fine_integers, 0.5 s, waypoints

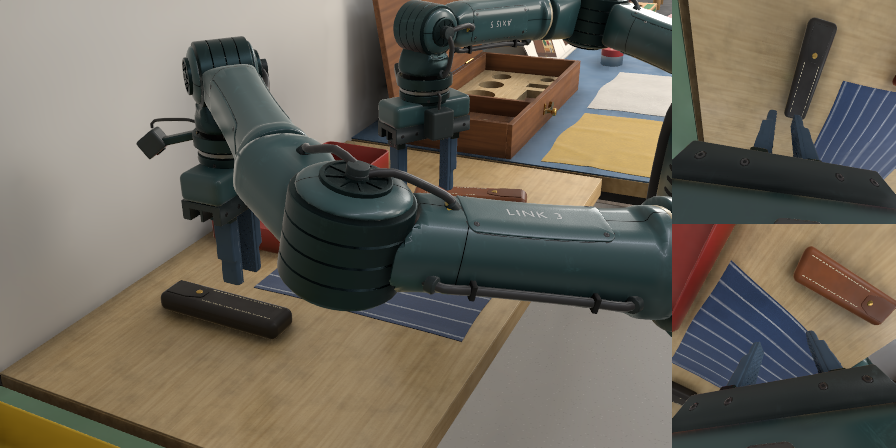R 462 -105 71, 0 1 -100, -56 -83 -1, 61. L 529 220 93, -1 0 -100, -1 -100 0, 22. Base. Camera 48 859 513, 45 -78 -43, -88 -48 -4
46243,-10454,7072,-29944,9228,57,6086,52948,22027,9268,-31378,96,131,2166,0,0,0

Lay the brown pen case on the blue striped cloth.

44544,-16776,7909,-31171,-2639,-33,6772,52958,22036,9288,-31383,110,128,2166,-1,-4,-1
